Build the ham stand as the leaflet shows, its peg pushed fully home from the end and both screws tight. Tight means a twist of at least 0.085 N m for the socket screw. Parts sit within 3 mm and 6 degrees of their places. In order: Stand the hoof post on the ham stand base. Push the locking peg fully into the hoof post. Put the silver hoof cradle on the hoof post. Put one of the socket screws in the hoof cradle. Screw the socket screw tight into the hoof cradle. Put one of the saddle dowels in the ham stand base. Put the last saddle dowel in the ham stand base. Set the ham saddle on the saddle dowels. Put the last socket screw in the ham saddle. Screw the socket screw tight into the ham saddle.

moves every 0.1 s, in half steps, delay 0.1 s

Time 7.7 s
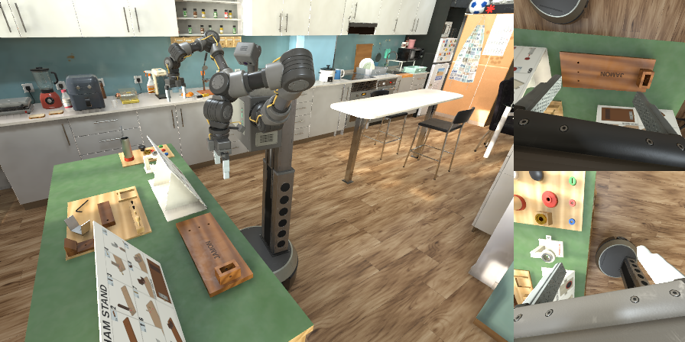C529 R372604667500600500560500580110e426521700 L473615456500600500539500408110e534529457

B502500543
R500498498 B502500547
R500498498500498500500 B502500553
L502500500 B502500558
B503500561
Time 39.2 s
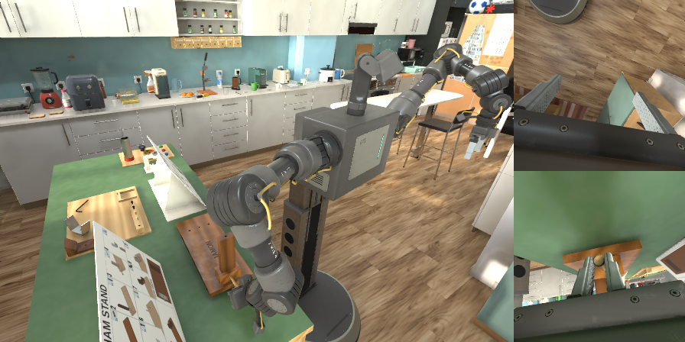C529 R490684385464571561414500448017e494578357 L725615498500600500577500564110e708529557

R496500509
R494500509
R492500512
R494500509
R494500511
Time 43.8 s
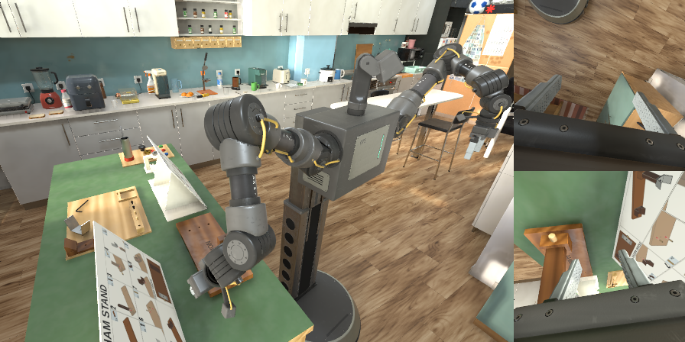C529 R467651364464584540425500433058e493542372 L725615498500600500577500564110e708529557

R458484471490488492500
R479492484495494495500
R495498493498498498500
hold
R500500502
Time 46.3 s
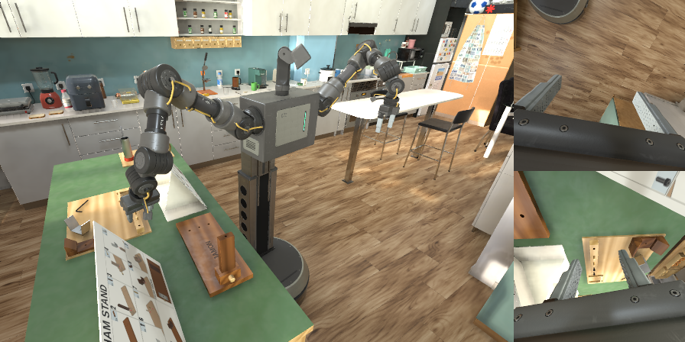C529 R398648434467589532430500428058e430539450 L662615575500600500577500564110e646529630

B452500501
B458500500
B467500500
B475500500
B482500500
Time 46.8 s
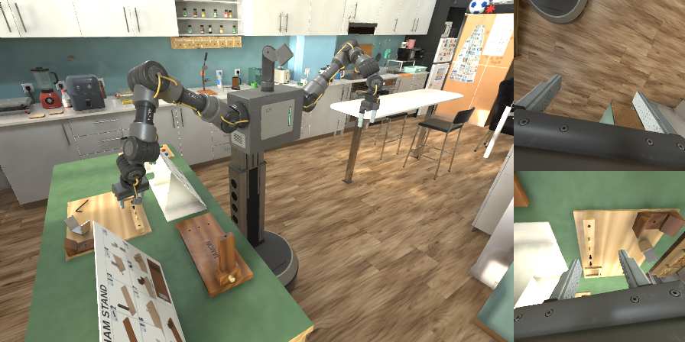C529 R383648452467589532430500428058e415539468 L647615593500600500576500564110e631529649

B491500500
hold
B500500500
B499500499
B497500499
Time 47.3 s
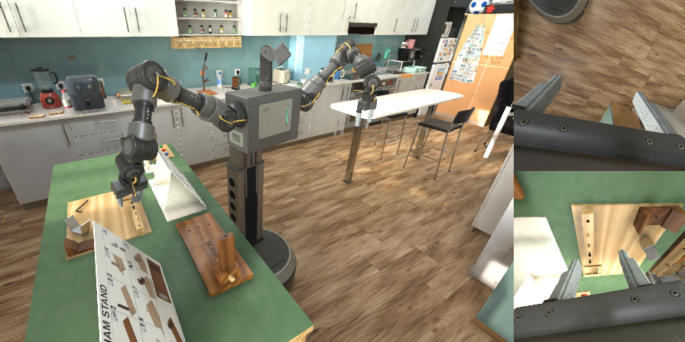C529 R382648453466588532431500428058e412539472 L646615595500600500576500565110e627529653

B496500500
B495500500
B495500500
B494500500
B493500500
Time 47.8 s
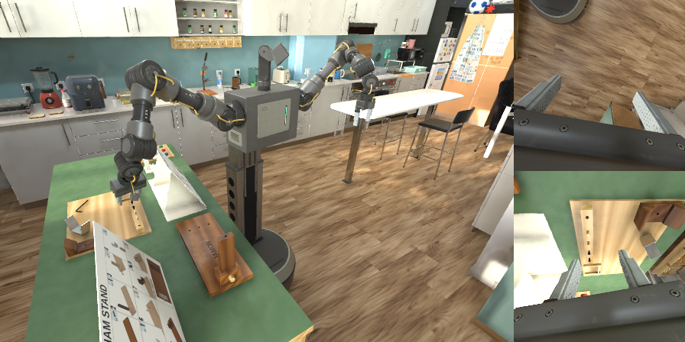C529 R380648456467589532430500428058e410539474 L644615597500600500577500564110e626529655

B492500500
B492500500
B491500500
B490500500
B490500501
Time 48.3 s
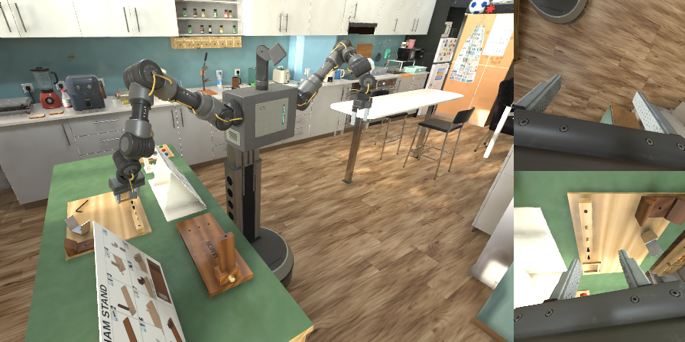C529 R377648459467589532430500428058e407539477 L641615600500600500577500564110e623529658

B490500501
B490500500
B489500500
B489500500
B489500500
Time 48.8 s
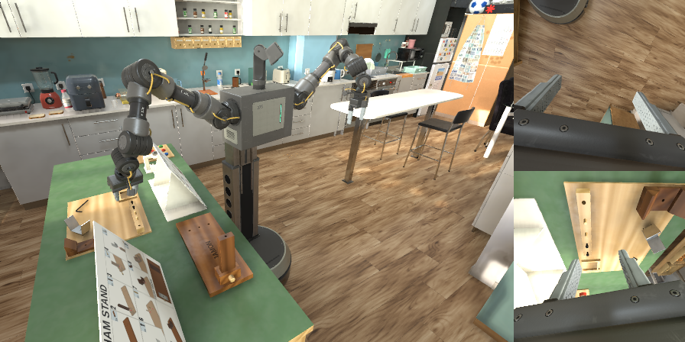C529 R373648463466589532430500428058e404539481 L637615605500600500576500564110e619529662

B489500500
B490500500
B490500500
B490500500
B490500500
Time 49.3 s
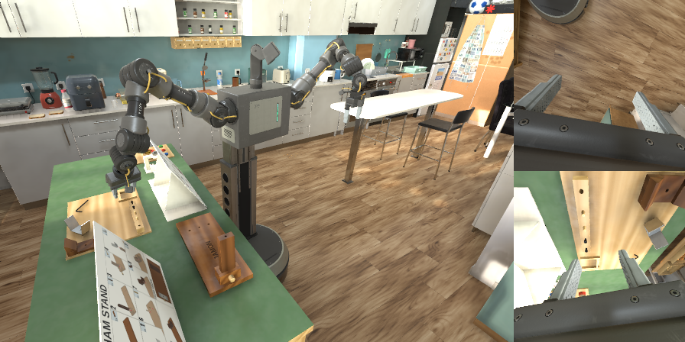C529 R370648468466589532430500428058e400539486 L634615609500600500576500564110e616529667

B491500500
B491500500
B492500500
B493500500
B493500500
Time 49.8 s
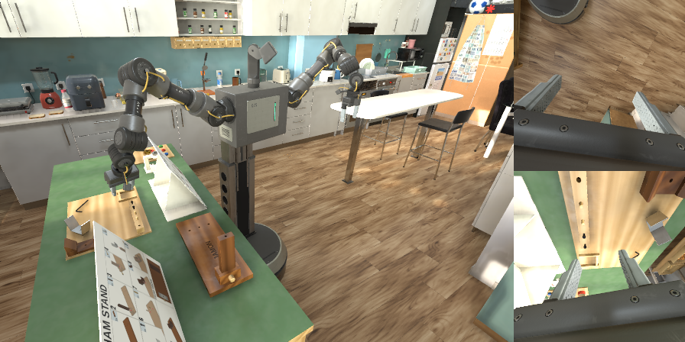C529 R366648471466589532430500428058e397539490 L630615613500600500576500564110e613529671

B494500500
B495500500
B496500500
B497500500
B497500500
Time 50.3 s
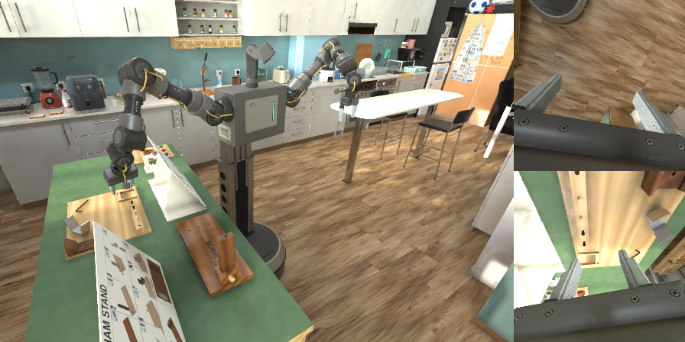C529 R365648474466589532430500428058e395539492 L629615615500600500576500565110e611529673

hold
hold
hold
hold
hold
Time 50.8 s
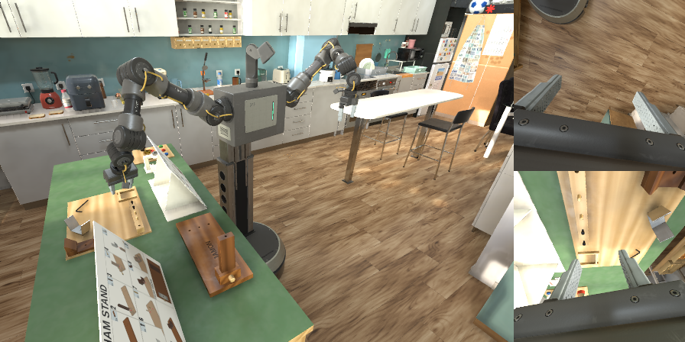C529 R364648474466589532430500428058e394539492 L628615615500600500576500565110e610529674

hold
hold
hold
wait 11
R480506492495494495500
R458514481490488490500
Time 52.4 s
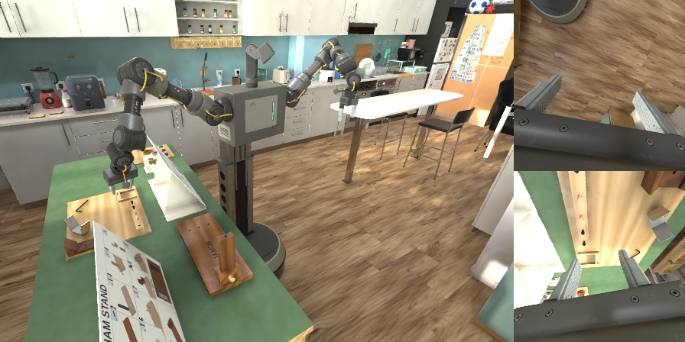C529 R364648474467589532431500428058e394539492 L628615615500600500576500565110e610529673

R434526474487482484500
R417538471484478481500
R405548469483476477500
R398554466483474475500
R398556466483474475500
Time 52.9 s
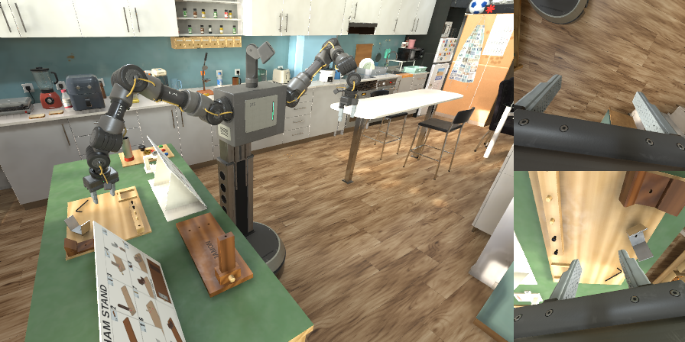C529 R345657467478596516444501417058e385545497 L628615615500600500576500564110e610529674

R400556468483476477500
R409554470486478478500
R424550473488480480500
R441540478491482483500
R458530483494486487500
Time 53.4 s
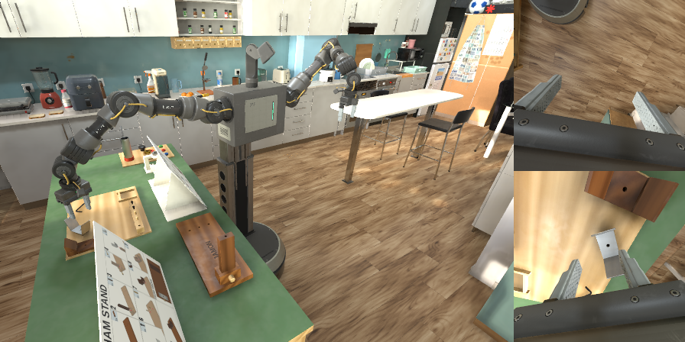C529 R323670460496600502461500408058e373566498 L628615615500600500576500564110e610529674

R480516492
hold
hold
R500498500
hold
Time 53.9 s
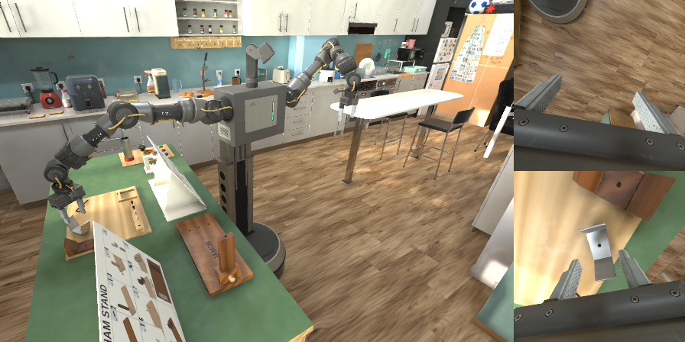C529 R319673458500600500465500406058e371577498 L628615615500600500576500565110e610529674

hold
R500518500
R500534500
R500546500
R498548500
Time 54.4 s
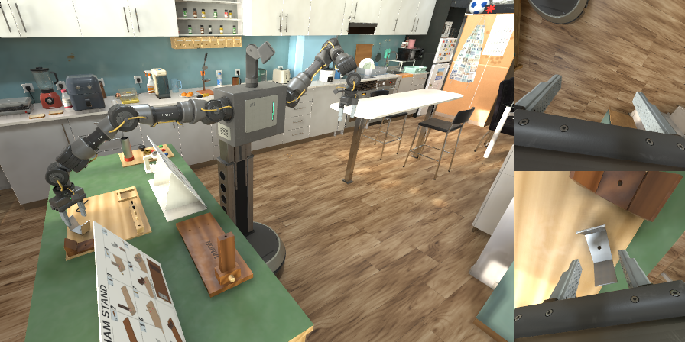C529 R319677458500600500465500406058e371580497 L628615615500600500576500564110e610529673

R500552500
R500550500
R500544500
R500536500
R500520500
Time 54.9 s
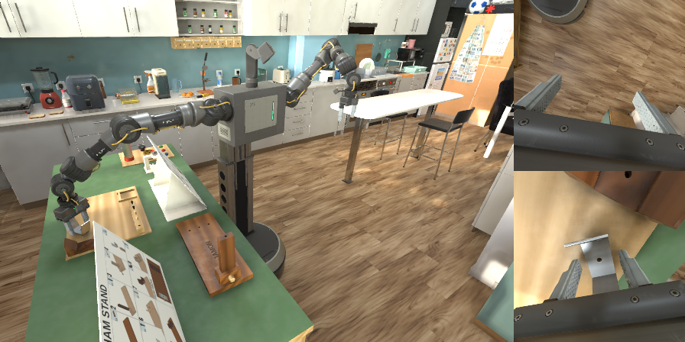C529 R319689458500600500465500406058e371591496 L628615615500600500576500564110e610529673

hold
hold
R500500502500498500460
R500500502500498500460
R500500502500500500460
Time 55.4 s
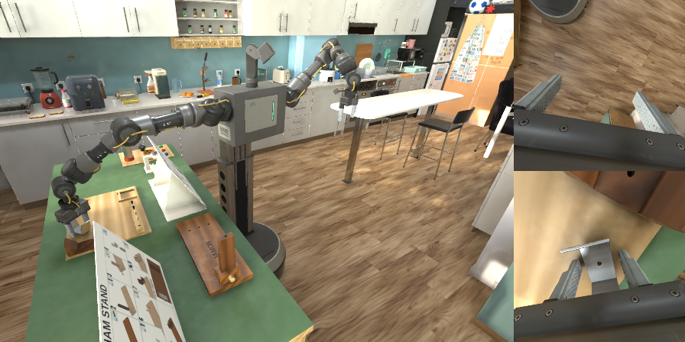C529 R319691458500600500466500406058e371593496 L628615615500600500576500565110e610529674

R500500500500500500460
R500500500500500500460
hold
hold
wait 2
R498482500
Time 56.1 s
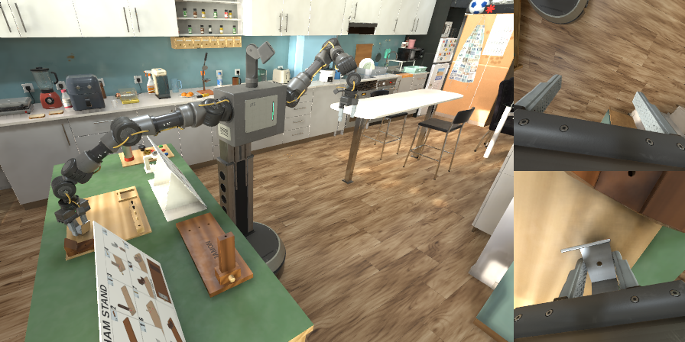C529 R319691458500600500466500406040e371593496 L628615615500600500576500565110e610529673

R498464500
R503454504
R528456507500496498500e492438514
R547460510500492500500e493424520
R561462511500490500500e499420514
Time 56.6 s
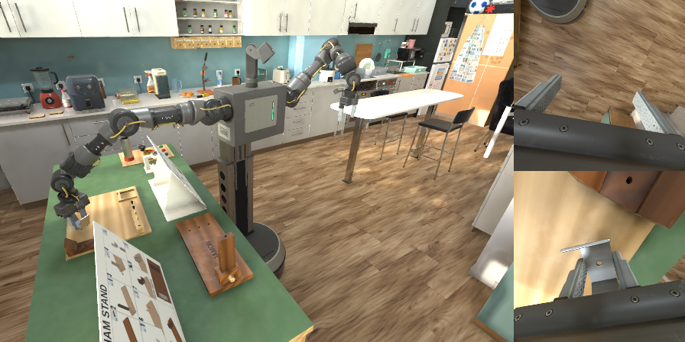C529 R321683459500600500467500406040e371584497 L628615615500600500576500564110e610529673

R579458512500484500500
R607452507500480498500
R624446497500476498500
R628442490502474498500
R625442483502472498500
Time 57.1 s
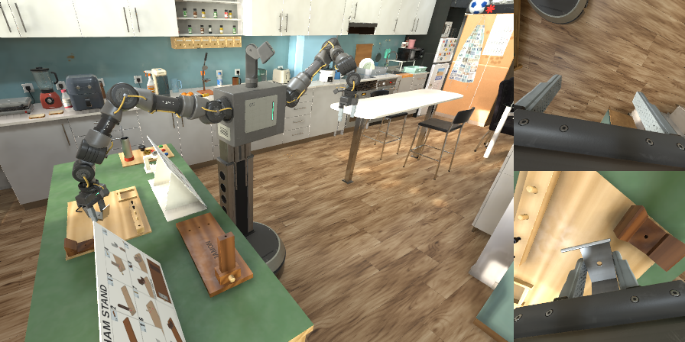C529 R345672460499600499482499402040e373561501 L628615615500600500576500565110e610529673

R624442475502472498500e529440503
R622442469500474498500
R620442465500474498500
R619440464500474500500
R619440464500474500500
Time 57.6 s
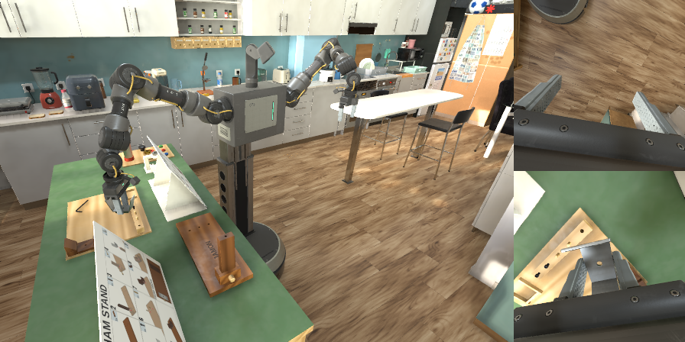C529 R376658453500600500506500400040e381546501 L628615615500600500576500565110e610529673

R621442461500474498500
R621444461500472498500
R612448467500474498500
R606452470500476498500
R601458475500476498500e543484478
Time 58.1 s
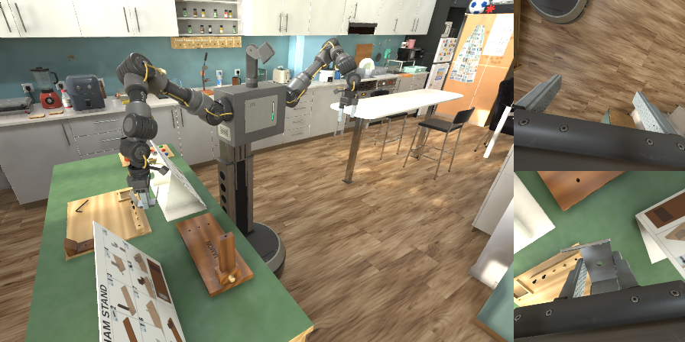C529 R405644444500600500529500404040e393537496 L628615615500600500576500565110e610529673

R598462482500476500500e543486478
R585468486500480500500
R568474491500486500500
R540484497500492498500
R516494499500496498500
